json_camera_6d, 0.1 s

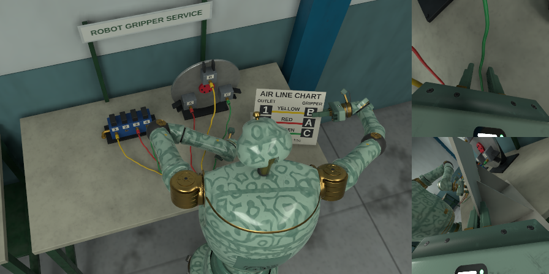R 480 -101 1850, -99 13 10, 3 -47 88, 3. L 55 59 1851, -19 4 98, 84 52 14, 30. Base. Camera 1647, 3 -52 -85
{"right": {"position": [0.480, -0.101, 1.850], "rotation": [-0.159, -0.875, -0.458, 0.026, -0.467, 0.884], "gripper": 0.003}, "left": {"position": [0.055, 0.059, 1.851], "rotation": [0.504, -0.853, 0.131, 0.843, 0.520, 0.140], "gripper": 0.030}, "base": [0.000, 0.000, 0.000]}

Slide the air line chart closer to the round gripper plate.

{"right": {"position": [0.480, -0.101, 1.850], "rotation": [-0.158, -0.876, -0.456, 0.025, -0.465, 0.885], "gripper": 0.000}, "left": {"position": [0.053, 0.059, 1.864], "rotation": [0.503, -0.854, 0.130, 0.844, 0.518, 0.139], "gripper": 0.030}, "base": [0.000, 0.000, 0.000]}
